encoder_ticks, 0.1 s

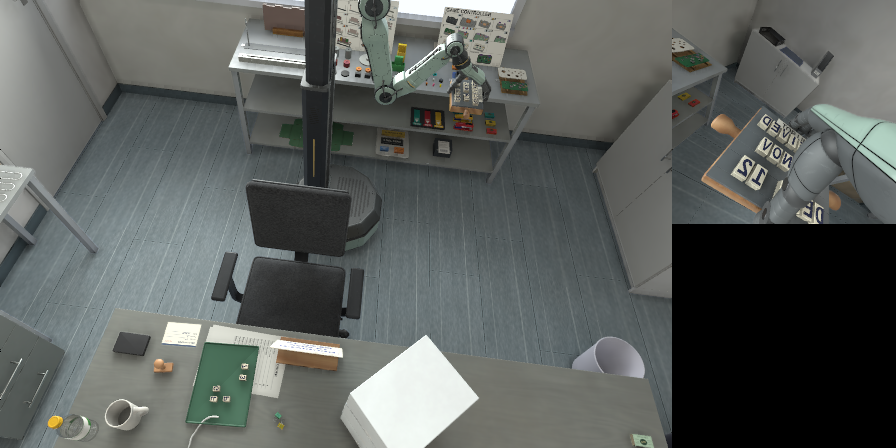R joints -4 9 134 -2 -106 2, 542 40 334, 0 0 -100, 100 0 0, 115, tips 20 -21 143, 28 130 146, 5 130 148, -16 130 143. Torso joints 747. Base. Camera 126 -1515 1500, -4 55 -84, 99 15 5
2007,2151,3568,2021,846,2072,115,20,-21,143,28,130,146,5,130,148,-16,130,143,747,0,0,2048

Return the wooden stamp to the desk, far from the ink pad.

2007,2155,3569,2020,839,2071,115,18,0,147,27,110,151,5,119,149,-16,127,144,747,19,0,2026
